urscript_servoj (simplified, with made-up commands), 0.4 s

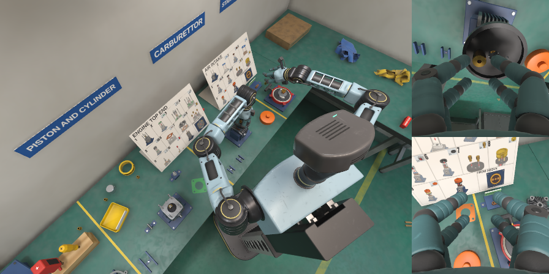R joints 71 78 -79 104 -120 40 -57, 602 -379 252, 74 7 -67, 9 -100 0, 32, tips 19 -24 131, 19 24 131, -19 24 131, -19 -24 131. L joints 71 -7 -74 67 -108 97 10, 440 -111 193, -10 -6 -99, 51 -86 0, 25, tips 18 21 131, 19 -21 131, -19 -21 131, -19 20 131. Torso joints 793. Base. Camera 56 337 1144, 38 -22 -90, -49 -87 0
right: servoj([1.2370, 1.3605, -1.3799, 1.8117, -2.0944, 0.6913, -0.9887])
right: rq_move(183)
right: set_thumb([0.019, -0.024, 0.131])
right: set_index([0.019, 0.024, 0.131])
right: set_middle([-0.019, 0.024, 0.131])
right: set_ring([-0.019, -0.024, 0.131])
left: servoj([1.2334, -0.1161, -1.2863, 1.1671, -1.8912, 1.6944, 0.1822])
left: rq_move(197)
left: set_thumb([0.018, 0.021, 0.131])
left: set_index([0.019, -0.021, 0.131])
left: set_middle([-0.019, -0.021, 0.131])
left: set_ring([-0.019, 0.020, 0.131])
set_torso([0.793])
set_base([0.000, 0.000, 0.0000])

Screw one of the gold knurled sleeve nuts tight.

right: rq_move(181)
right: set_thumb([0.019, -0.025, 0.131])
left: servoj([1.1536, -0.1097, -1.2004, 1.2277, -2.0670, 1.6736, 1.1827])
left: rq_move(205)
left: set_thumb([0.018, 0.018, 0.131])
left: set_index([0.019, -0.016, 0.131])
left: set_middle([-0.019, -0.019, 0.131])
left: set_ring([-0.019, 0.018, 0.131])
set_base([0.000, 0.000, -0.0001])
